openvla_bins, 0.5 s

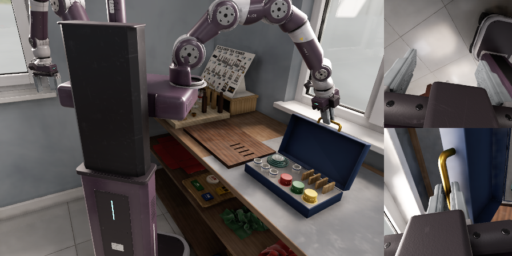R 538 -34 1044, 38 77 52, -79 56 -24, 12. L -673 -178 1250, -3 91 42, 97 12 -19, 94. Base. Camera 645, 3 -91 -42

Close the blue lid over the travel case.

97 128 109 132 130 124 33 128 128 128 128 128 128 255 128 128 128
